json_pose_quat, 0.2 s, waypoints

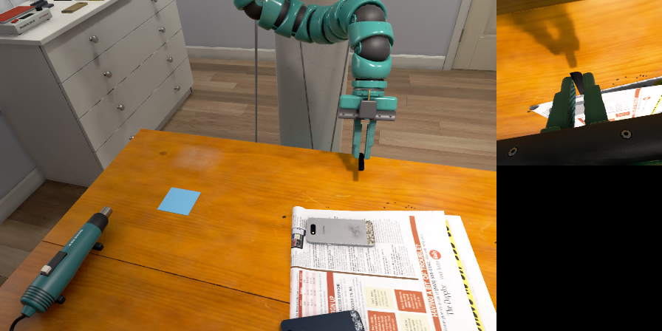R 538 229 804, 49 4 -87, -8 100 0, 11. Camera 1166 227 1316, -69 -29 -66, -31 95 -10
{"arm": {"position": [0.538, 0.229, 0.804], "rotation": [0.252, -0.042, 0.967, 0.008], "gripper": 0.011}}

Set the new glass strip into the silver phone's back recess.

{"arm": {"position": [0.588, 0.223, 0.813], "rotation": [0.237, -0.055, 0.970, 0.012], "gripper": 0.009}}
